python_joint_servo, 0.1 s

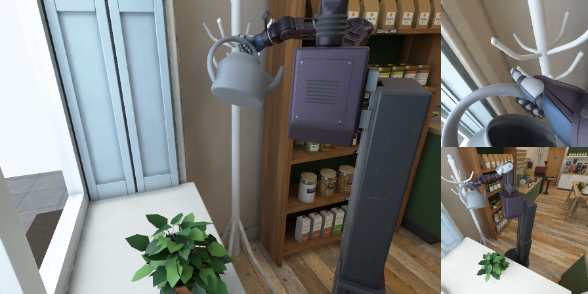R joints 43 115 -22 138 68 -44 131, 417 -298 620, 67 54 -50, 62 -78 -1, 0, tips 55 80 67, 17 32 58, 4 33 54, -8 31 50, -18 32 50. Torso joints 913. Camera -22 705 657, 43 -82 -37, -89 -45 -2
arm.servo_j([0.757, 2.013, -0.378, 2.415, 1.183, -0.774, 2.284])
arm.gripper.move(0.000)
arm.move_thumb(0.055, 0.080, 0.067)
arm.move_index(0.017, 0.032, 0.058)
arm.move_middle(0.004, 0.033, 0.054)
arm.move_ring(-0.008, 0.031, 0.050)
arm.move_little(-0.018, 0.032, 0.050)
torso.move(0.913)

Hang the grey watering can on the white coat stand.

arm.servo_j([0.715, 2.101, -0.329, 2.388, 1.240, -0.883, 2.310])
arm.move_thumb(0.054, 0.080, 0.067)
arm.move_index(0.018, 0.033, 0.054)
arm.move_middle(0.004, 0.035, 0.054)
arm.move_ring(-0.008, 0.032, 0.048)
arm.move_little(-0.017, 0.033, 0.048)
